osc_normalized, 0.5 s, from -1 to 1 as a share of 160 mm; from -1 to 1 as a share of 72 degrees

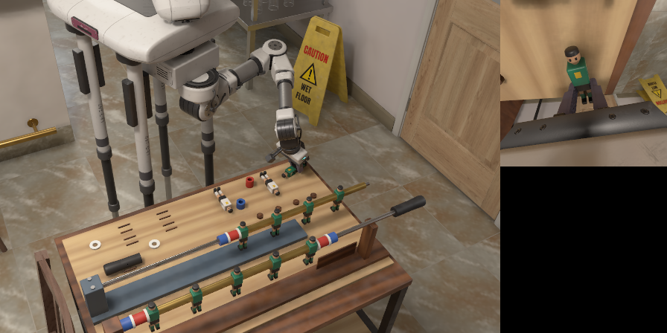R 534 191 32, 4 34 -94, -99 12 0, 25. Base. Camera 1338 -1047 1371, -47 57 -68, 75 66 4

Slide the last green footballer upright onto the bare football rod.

[0.010, 0.002, 0.148, -0.005, -0.004, 0.007, 1.00, 0.000, 0.000, 0.000]
